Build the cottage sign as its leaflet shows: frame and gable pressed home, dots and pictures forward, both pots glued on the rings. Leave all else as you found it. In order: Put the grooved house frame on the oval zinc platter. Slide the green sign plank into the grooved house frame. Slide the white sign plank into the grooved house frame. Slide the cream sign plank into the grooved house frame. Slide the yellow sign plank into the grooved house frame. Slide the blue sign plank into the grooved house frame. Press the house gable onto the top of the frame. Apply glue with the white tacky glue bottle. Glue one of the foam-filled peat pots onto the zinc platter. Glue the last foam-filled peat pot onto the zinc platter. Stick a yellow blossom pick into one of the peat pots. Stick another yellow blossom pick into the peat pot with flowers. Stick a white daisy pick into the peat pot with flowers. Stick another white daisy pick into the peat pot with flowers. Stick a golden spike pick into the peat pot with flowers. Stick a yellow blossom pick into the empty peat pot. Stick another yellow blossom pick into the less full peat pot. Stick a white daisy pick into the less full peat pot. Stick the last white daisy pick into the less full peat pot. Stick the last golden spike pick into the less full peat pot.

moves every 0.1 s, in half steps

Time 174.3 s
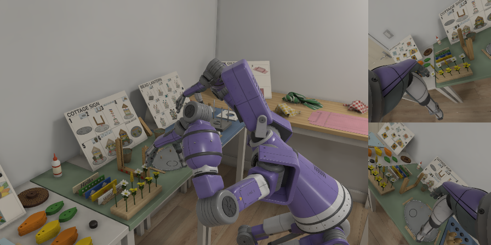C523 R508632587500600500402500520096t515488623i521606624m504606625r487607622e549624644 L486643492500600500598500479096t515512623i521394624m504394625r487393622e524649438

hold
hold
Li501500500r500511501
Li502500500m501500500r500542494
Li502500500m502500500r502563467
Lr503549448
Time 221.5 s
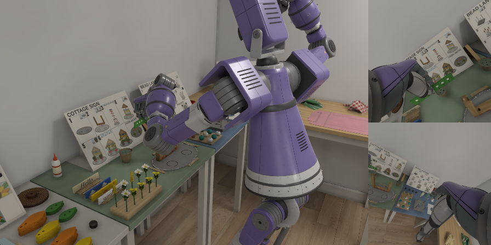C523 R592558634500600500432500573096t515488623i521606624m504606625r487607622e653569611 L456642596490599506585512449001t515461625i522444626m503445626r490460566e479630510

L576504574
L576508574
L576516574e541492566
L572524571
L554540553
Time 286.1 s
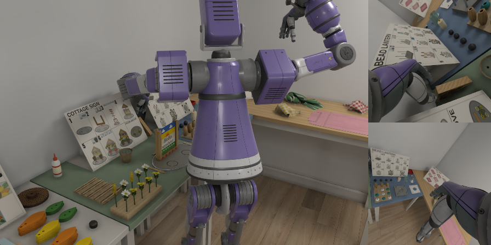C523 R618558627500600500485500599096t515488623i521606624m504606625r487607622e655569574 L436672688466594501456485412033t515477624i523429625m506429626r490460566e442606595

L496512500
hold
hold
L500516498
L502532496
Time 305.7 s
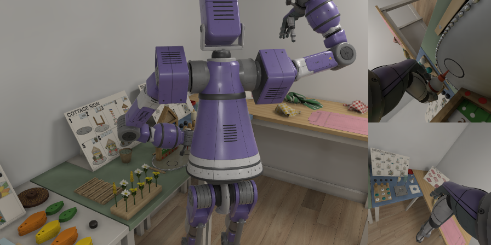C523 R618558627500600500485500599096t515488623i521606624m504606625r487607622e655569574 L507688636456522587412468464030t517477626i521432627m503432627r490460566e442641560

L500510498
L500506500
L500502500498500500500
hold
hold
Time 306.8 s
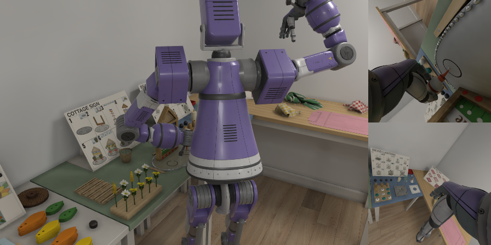C523 R618558627500600500485500599096t515488623i521606624m504606625r487607622e655569574 L505687634457523587412468465030t516477626i521432627m503432627r490460566e441640559

L493506489
L497510494
hold
hold
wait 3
L500498500
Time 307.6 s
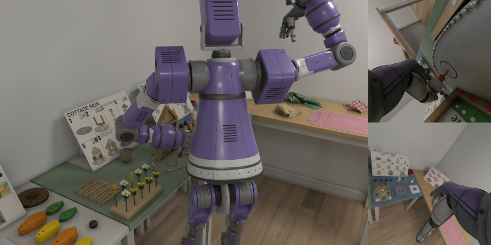C523 R618558627500600500485500599096t515488623i521606624m504606625r487607622e655569574 L505689633456523587412467465030t516477626i521432627m503432627r490460566e441641557

L500488500
L496478496
L488478481
L476484462
L466494443e464482466
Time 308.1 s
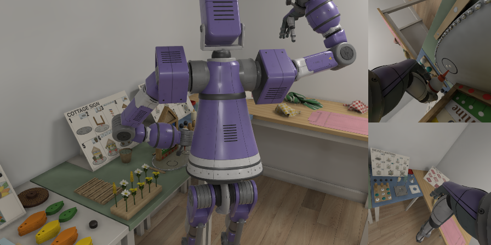C523 R618558627500600500485500599096t515488623i521606624m504606625r487607622e655569574 L502684629457523587412468465030t516477626i521432627m503432627r490460566e437638554

L459502434e461478458
L457504432e465476451
L456504430e465472451
L461504438
L468504447
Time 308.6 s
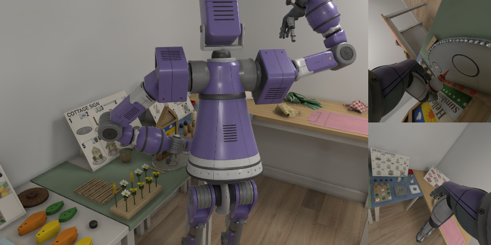C523 R618558627500600500485500599096t515488623i521606624m504606625r487607622e655569574 L491685610457523587412468465030t516477626i521432627m503432627r490460566e427631542

L483502474
hold
hold
L500500500
hold
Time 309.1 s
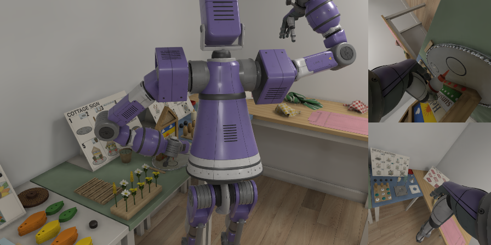C523 R618558627500600500485500599096t515488623i521606624m504606625r487607622e655569574 L489685607457523587412468465030t516477626i521432627m503432627r490460566e425630540

L500506500496500502500
L500514500492500503500
L500516502492502503500
L502514502
L502508500498500500500
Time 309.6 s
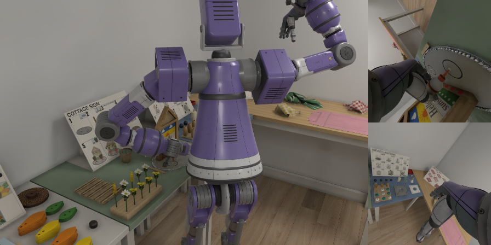C523 R618558627500600500485500599096t515488623i521606624m504606625r487607622e655569574 L489689607457526586413464467030t516477626i521432627m503432627r490460566e426630541

hold
hold
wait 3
L498494498
L495488494
L493492489
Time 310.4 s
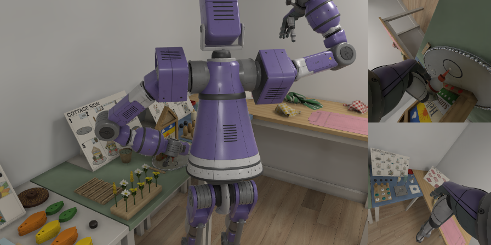C523 R618558627500600500485500599096t515488623i521606624m504606625r487607622e655569574 L488688607457527586413464467030t516477626i521432627m503432627r490460566e425630540

L490500485
L493506489
L497510494
hold
L500502498
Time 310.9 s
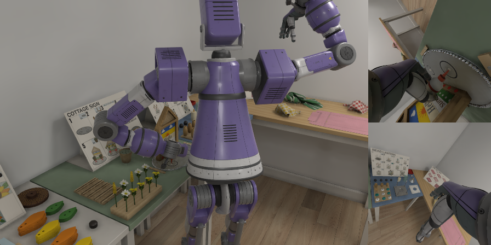C523 R618558627500600500485500599096t515488623i521606624m504606625r487607622e655569574 L487689604457526586413464467030t516477626i521432627m503432627r490460566e425629539

hold
hold
hold
hold
L500492500
L500484500
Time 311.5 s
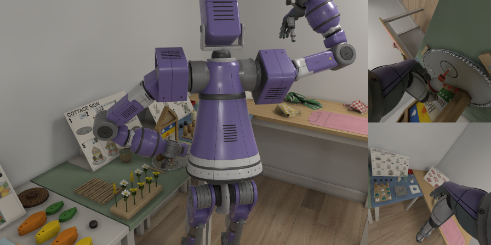C523 R618558627500600500485500599096t515488623i521606624m504606625r487607622e655569574 L487688604457527586413464467030t516477626i521432627m503432627r490460566e424629539

L500478502
L500478502
L500486500
hold
hold
hold
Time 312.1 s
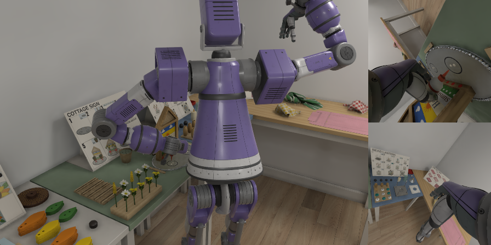C523 R618558627500600500485500599096t515488623i521606624m504606625r487607622e655569574 L487684604457527586413464467030t516477626i521432627m503432627r490460566e423627538

L499504492486498503500
L498508480471496507500
L497510474459496512500e496494523
L497514470453496515500e501496532
L499516468450498517500
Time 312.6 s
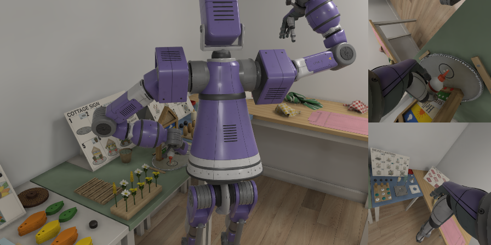C523 R618558627500600500485500599096t515488623i521606624m504606625r487607622e655569574 L486687598451545575417449477030t516477626i521432627m503432627r490460566e423626542

L499516468450502517500
L494514466450504519500
L489510467452504519500
L478506466452506521500
L470500467452510521500
